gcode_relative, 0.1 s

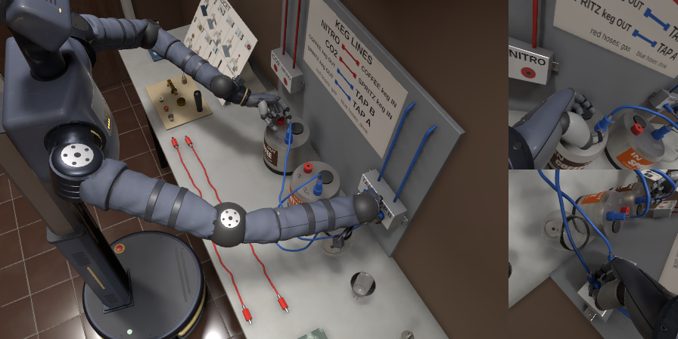R 764 -368 1104, 70 -23 -68, -12 90 -42, 0, tips 18 51 117, 16 77 126, 7 45 63, -10 43 56, -22 42 51. L 617 45 1081, 29 -81 -50, -94 -33 -1, 21, tips 15 -22 124, 15 -72 125, 7 -43 74, -10 -41 65, -21 -39 60. Base. Camera 277 -844 2180, 15 55 -82, 96 -27 0

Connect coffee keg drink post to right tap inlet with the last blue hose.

T1 G91 G1 X-4.0 Y4.2 Z-0.4 A0.0 B0.6 C-0.2 S0.0
T1 M100 (thumb) 0.6 1.0 -1.1
T1 M100 (index) 0.4 0.9 1.1
T2 G91 G1 X0.0 Y0.0 Z0.0 A0.0 B0.0 C0.0 S20.6
